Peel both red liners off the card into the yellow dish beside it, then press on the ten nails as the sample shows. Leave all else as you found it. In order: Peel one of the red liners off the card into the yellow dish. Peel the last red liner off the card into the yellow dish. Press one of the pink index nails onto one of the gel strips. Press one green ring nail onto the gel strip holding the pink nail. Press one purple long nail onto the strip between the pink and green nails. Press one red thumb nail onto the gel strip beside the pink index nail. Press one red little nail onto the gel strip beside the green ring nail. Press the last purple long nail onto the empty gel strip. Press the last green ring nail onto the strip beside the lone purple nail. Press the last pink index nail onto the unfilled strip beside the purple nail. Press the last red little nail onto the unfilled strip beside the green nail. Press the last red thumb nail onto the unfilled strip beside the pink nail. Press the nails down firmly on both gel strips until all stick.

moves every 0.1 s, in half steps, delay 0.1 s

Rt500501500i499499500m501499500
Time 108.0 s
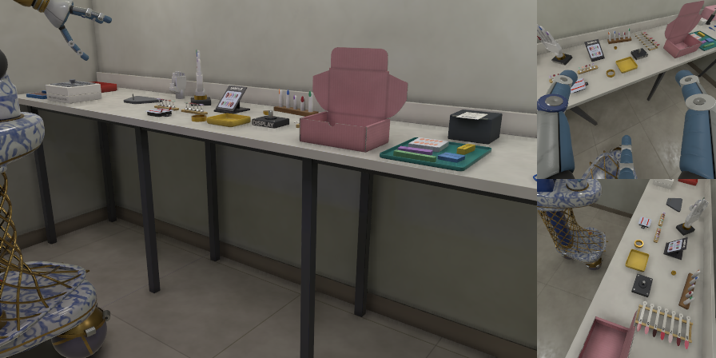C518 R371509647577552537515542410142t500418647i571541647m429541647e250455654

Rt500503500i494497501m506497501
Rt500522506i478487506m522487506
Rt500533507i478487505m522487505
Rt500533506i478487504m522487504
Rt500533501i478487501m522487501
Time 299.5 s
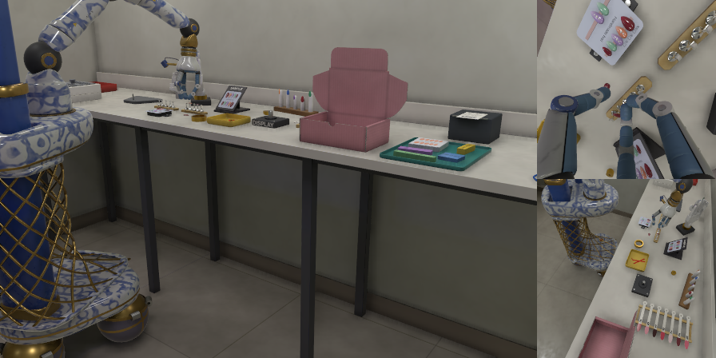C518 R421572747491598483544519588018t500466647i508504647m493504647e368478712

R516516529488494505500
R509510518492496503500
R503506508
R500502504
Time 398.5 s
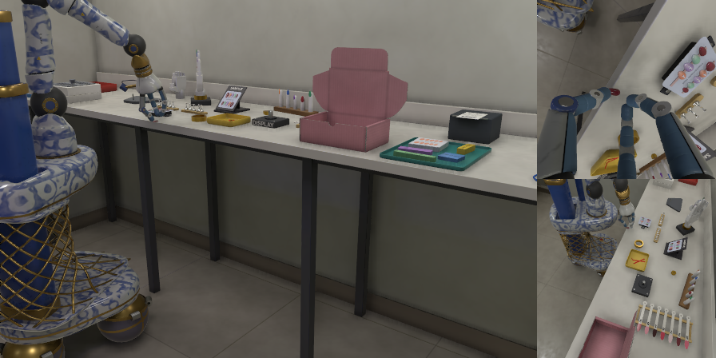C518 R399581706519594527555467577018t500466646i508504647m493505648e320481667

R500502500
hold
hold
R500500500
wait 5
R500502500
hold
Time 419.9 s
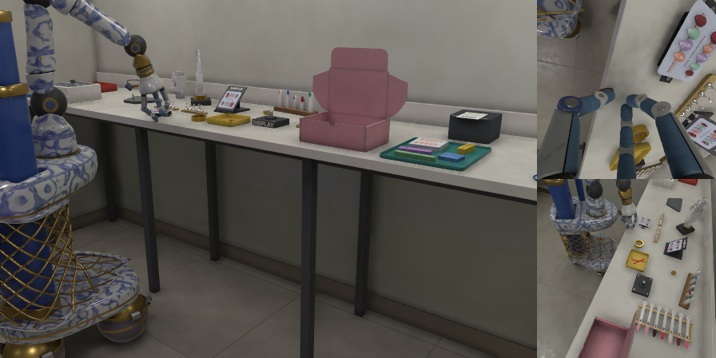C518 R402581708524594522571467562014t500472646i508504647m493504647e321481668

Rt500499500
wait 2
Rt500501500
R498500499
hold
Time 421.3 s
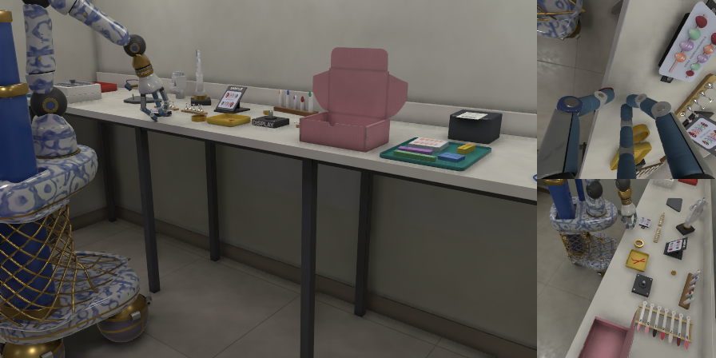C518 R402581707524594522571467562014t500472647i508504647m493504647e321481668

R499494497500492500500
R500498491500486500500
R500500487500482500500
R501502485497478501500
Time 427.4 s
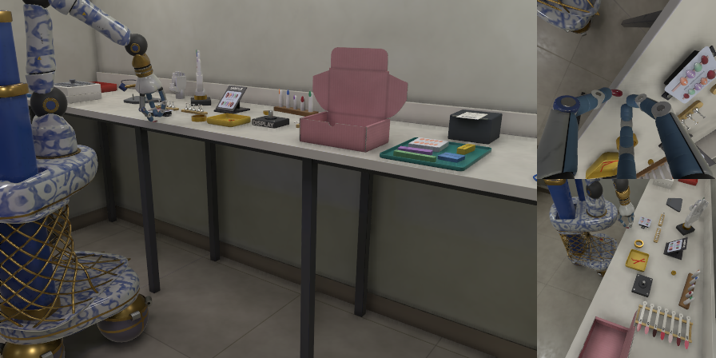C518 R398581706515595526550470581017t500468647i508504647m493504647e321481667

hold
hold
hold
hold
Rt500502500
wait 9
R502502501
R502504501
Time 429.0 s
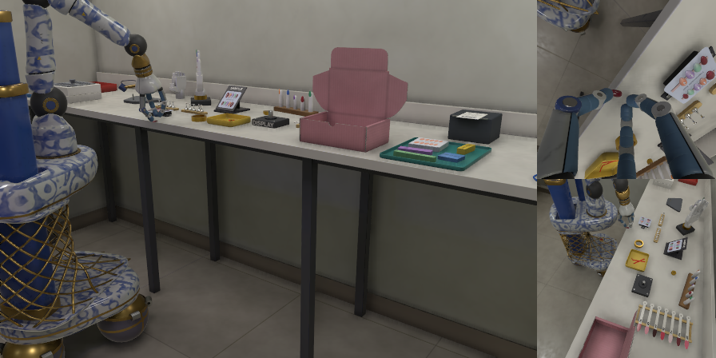C518 R398581706516595526550469581016t500470647i508504647m493504647e321481667

R500504500
R498504499
hold
R499504497
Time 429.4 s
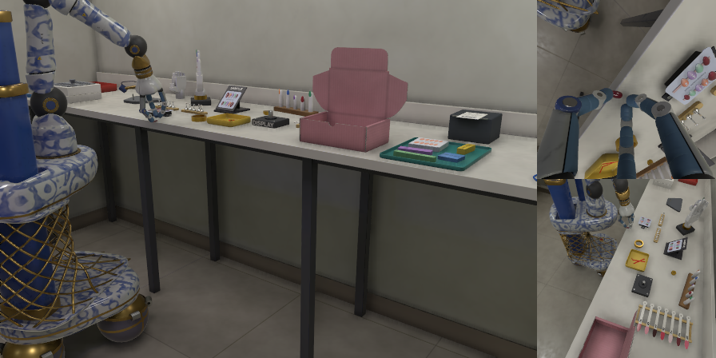C518 R398582706516595526550469581016t500470647i508504647m493504647e322481668

R497504496
R497504496
R499504497
hold
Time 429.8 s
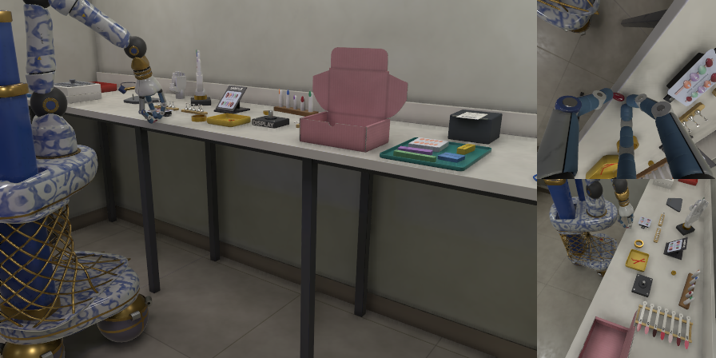C518 R398583705516595526550469581016t500470647i508504647m493504647e322481668

R500502500
hold
hold
R500500500
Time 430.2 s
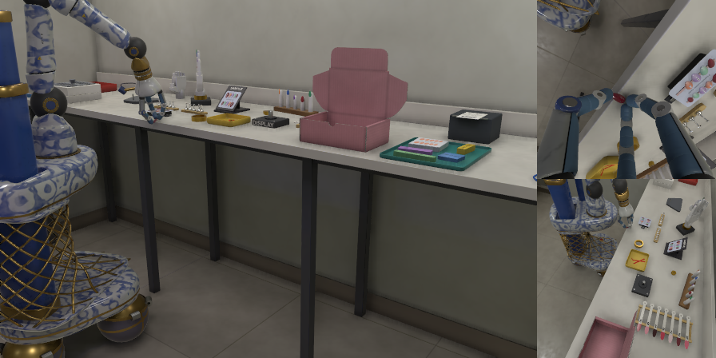C518 R398583705516595526550470581016t500470647i508504647m493504647e322481668

hold
hold
Rt500498500
hold
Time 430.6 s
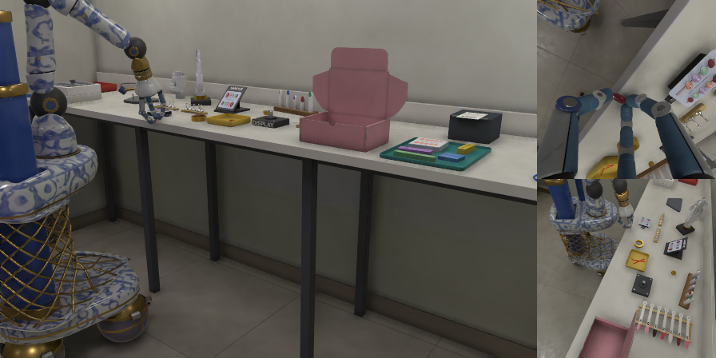C518 R398584705516595526550470581016t500469647i508504647m493504647e322481668

hold
hold
hold
hold
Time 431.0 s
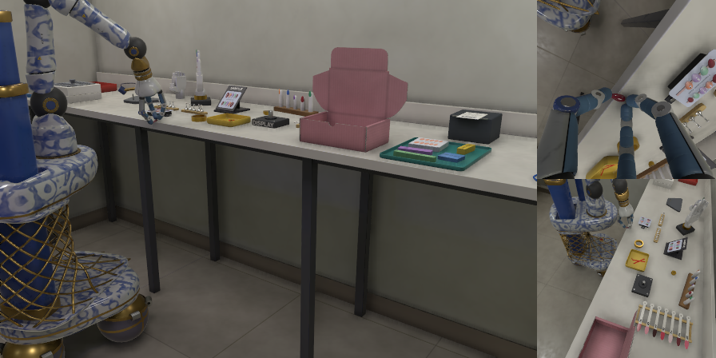C518 R398584705516595526550470581017t500468647i508504647m493504647e322481668

hold
hold
hold
R500498500
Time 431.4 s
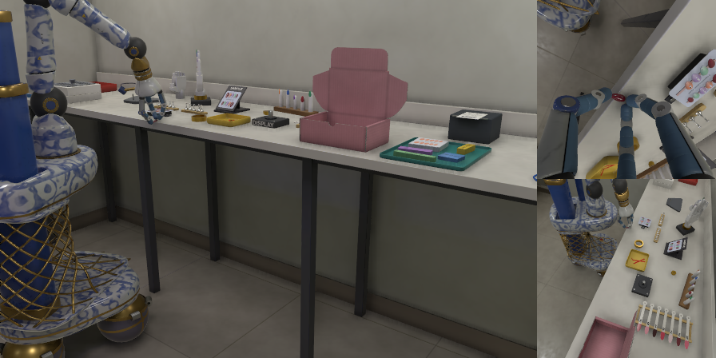C518 R398584705516595526550470581017t500468647i508504647m493504647e322481668

R498496499
R500494500503500499500
R500494500
R502492501503500499500
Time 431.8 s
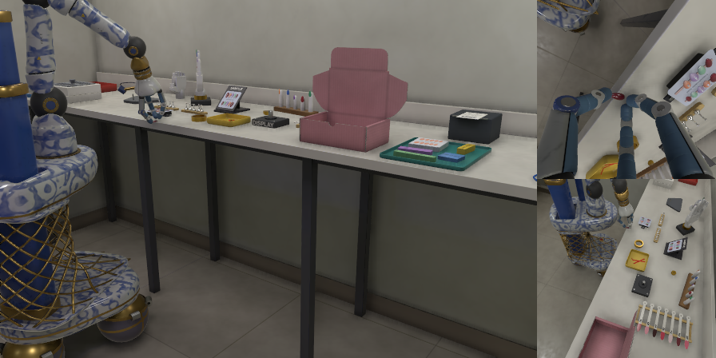C518 R398583705516595527550468581017t500468647i508504647m493504647e321481667

R501492503504500497500
R503494504
R503496504503500499500
hold
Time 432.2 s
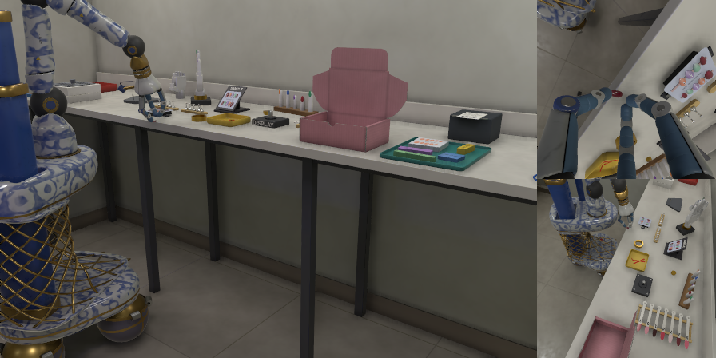C518 R398581706517594529550466580017t500468647i508504647m493504647e321481667

hold
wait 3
R502502501
hold
R500504500
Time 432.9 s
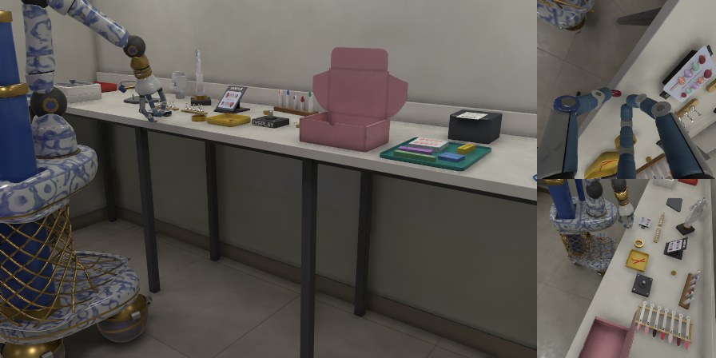C518 R399582706517594529550466580017t500468647i508504647m493504647e321481667

hold
R498504499
R499504497
R499504497
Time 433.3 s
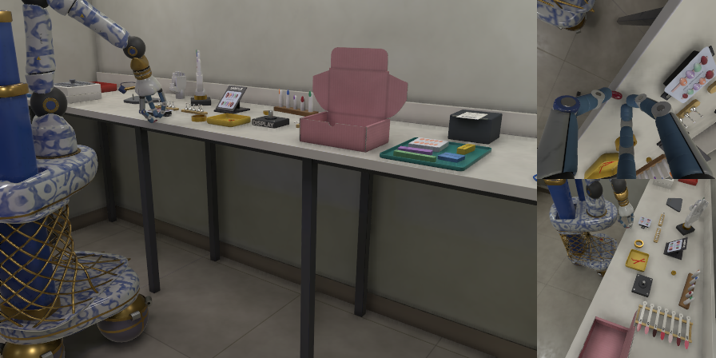C518 R398582706517594530550466580017t500468647i508504647m493504647e321481667

R499504497
R498504499
R498504499
hold
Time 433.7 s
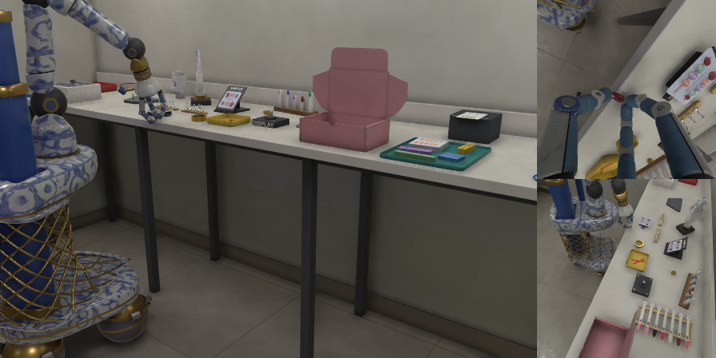C518 R398583705517594530550466580017t500468647i508504647m493504647e321481667

R500502500
R500502500
R498502499
hold
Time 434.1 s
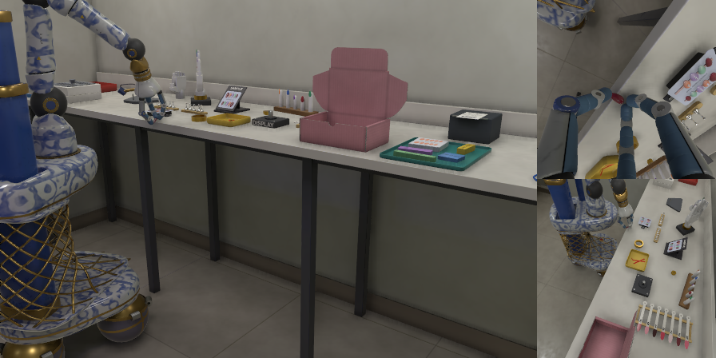C518 R398584705517594529550466580017t500468647i508504647m493504647e321481667

hold
hold
hold
hold
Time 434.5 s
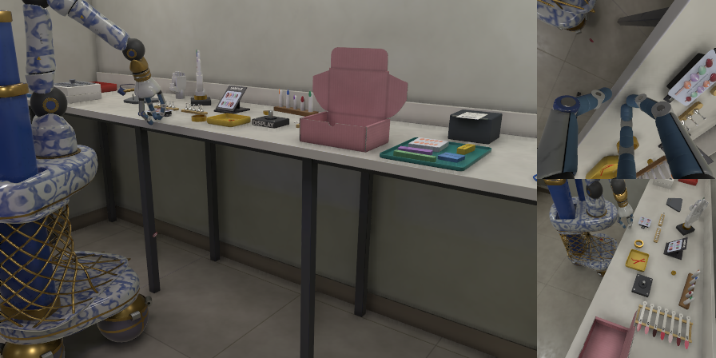C518 R398584705517594529550466580017t500468647i508504647m493504647e321481667

hold
hold
hold
hold
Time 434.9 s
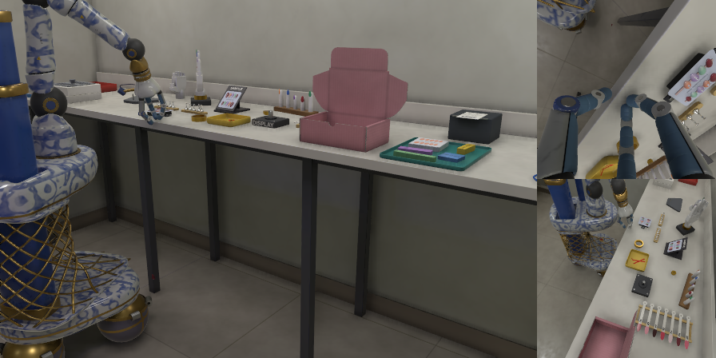C518 R398584705517594529550466580017t500468647i508504647m493504647e321481667

hold
hold
hold
hold
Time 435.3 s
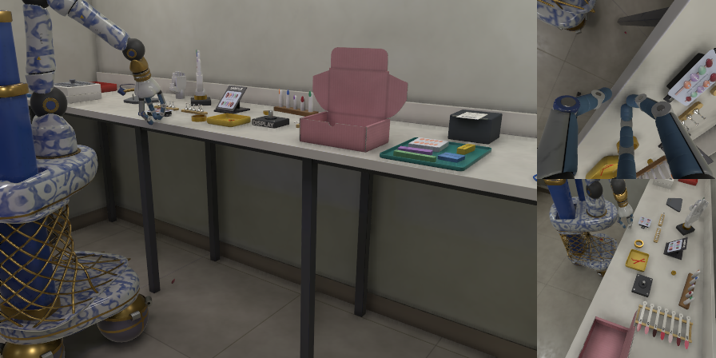C518 R398584705517594529550466580017t500468647i508504647m493504647e321481667

hold
hold
hold
hold
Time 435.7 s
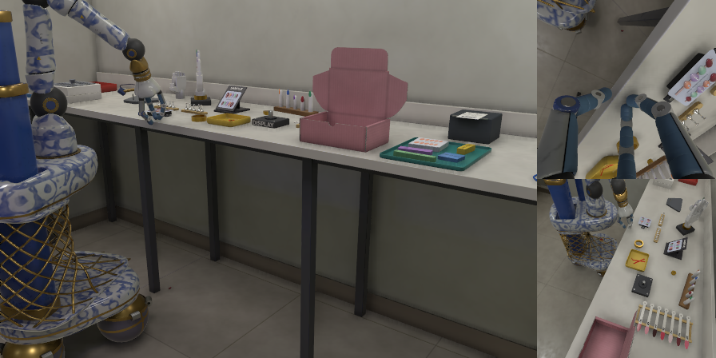C518 R398584705517594529550466580017t500468647i508504647m493504647e321481667

hold
hold
hold
R498488495
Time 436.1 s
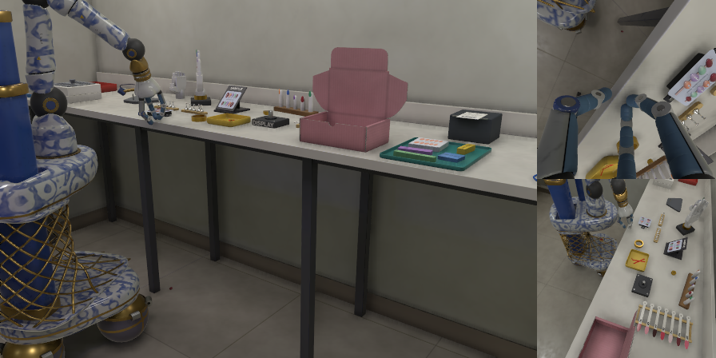C518 R398584705517594529550466580017t500468647i508504647m493504647e321481667

R497474489e474504493
R497468476
R500470462500502500500
R504478453500510500500
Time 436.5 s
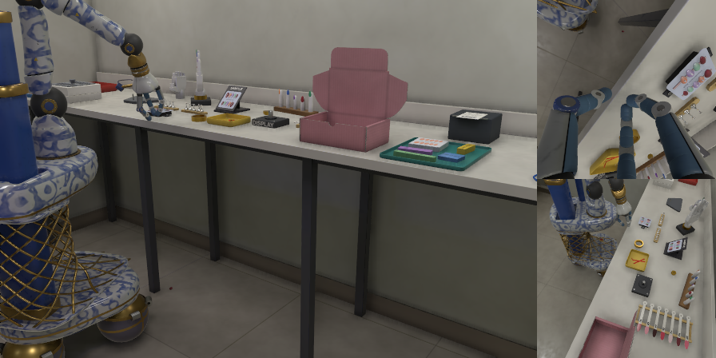C518 R398578700517594530550466579017t500468647i508504647m493504647e316482665

R506486449499518502500
R506490445496526503500
R507490438496532503500
R509492430496536503500
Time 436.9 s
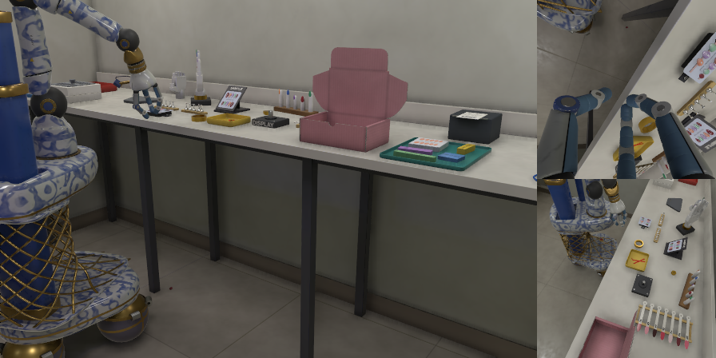C518 R399575688521594525564467570017t500468647i508504647m493504647e312482664

R512492421496538503500
R513492414496538503500
R513492410495538504500
R514496408495538504500
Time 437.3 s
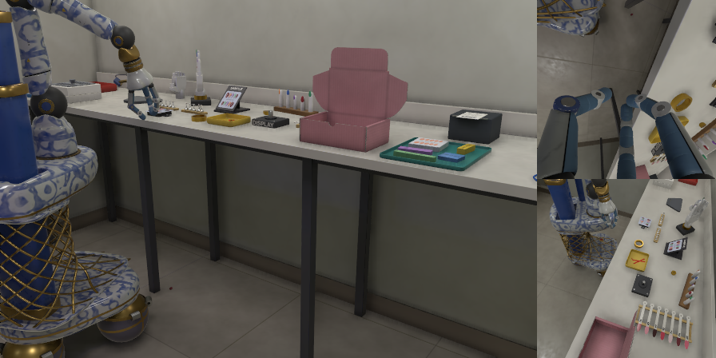C518 R402573668525596516583471548017t500468647i508504647m493504647e312482664

R514498408496538503500
R512500407496538503500
R513502405496538503500
R513508405496538503500
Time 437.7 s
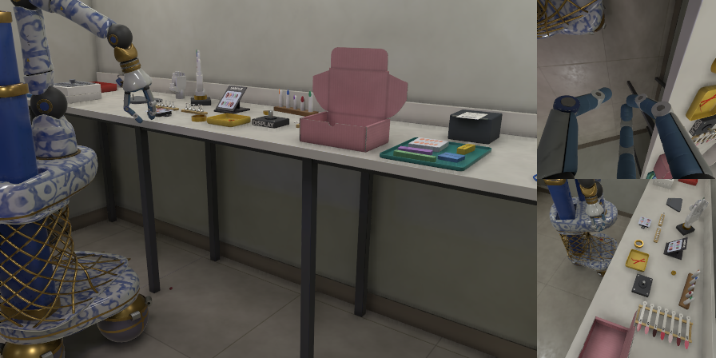C518 R405574650526596509593473527017t500468647i508504647m493504647e316482664

R513514405496538503500
R514518404497538501500
R513522403498538499500
R514526401498538499500
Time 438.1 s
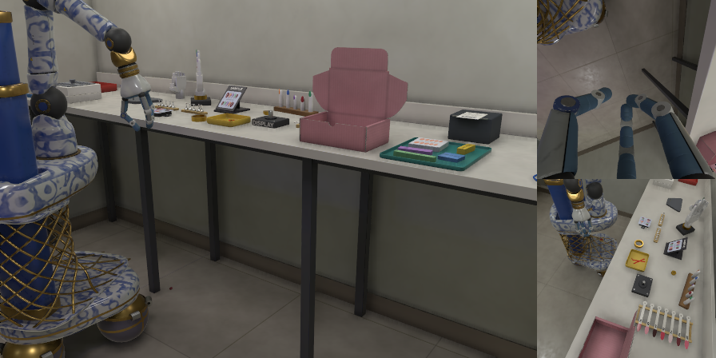C518 R408577629526597501597474500017t500468647i508504647m493504647e326482664

R514530401497538501500
R513532403497538501500
R513534403498538499500
R512540407498538499500e569522471
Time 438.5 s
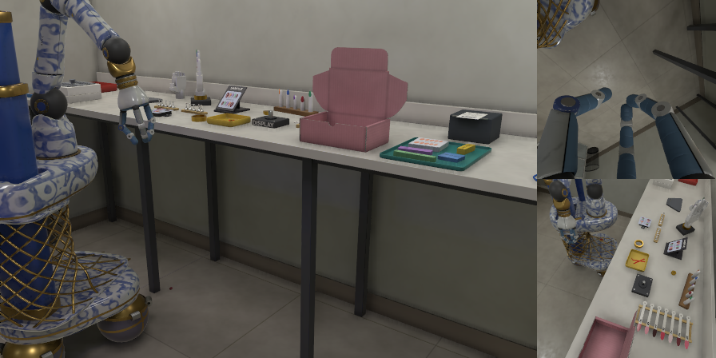C518 R410584608525597493593475474017t500468647i508504647m493504647e342485661

R512546412498538499500
R512556421498538499500
R513566428498538499500
R512580438500534500500
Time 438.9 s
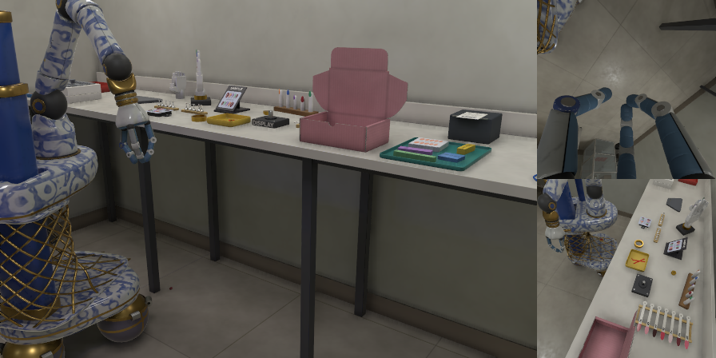C518 R413596591521597487582475449017t500468647i508504647m493504647e357492653

R511592449502528501500
R511604463502526501500
R511610474502524501500
R511612483502522501500
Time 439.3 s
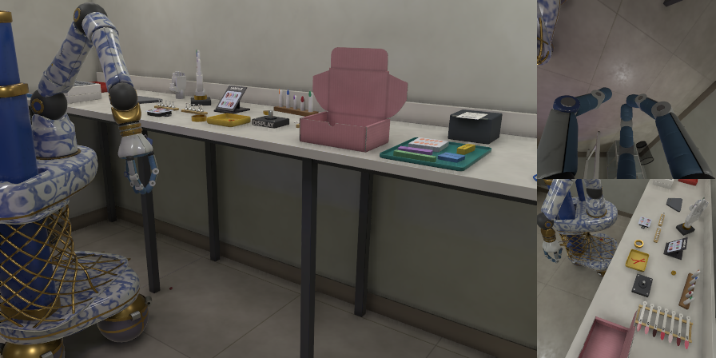C518 R415617582517597485571477433017t500468647i508504647m493504647e371504645

R511612488502522501500
R509612487501522503500
R510612489501520503500
R510614489502520501500
